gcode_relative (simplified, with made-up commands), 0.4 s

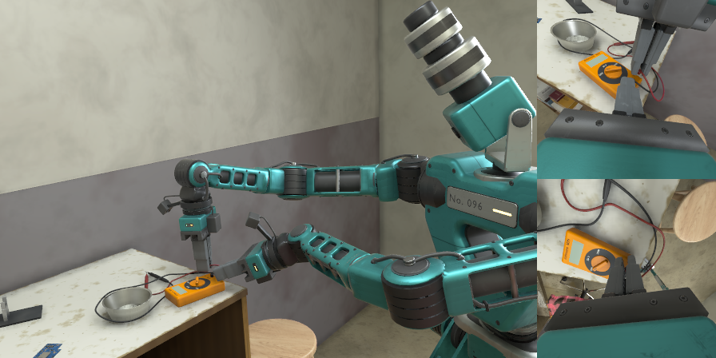R 527 -353 48, -3 2 -100, -58 -81 0, 7. L 502 -307 40, 72 -58 -38, -63 -78 0, 0. Camera 717 588 439, -35 -91 -21, -93 36 -6

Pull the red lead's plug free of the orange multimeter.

T1 G91 G1 X1.2 Y-0.2 Z2.2 A-0.4 B-0.4 C0.5 S0.0
T2 G91 G1 X0.0 Y0.0 Z0.0 A0.0 B0.0 C0.0 S0.4
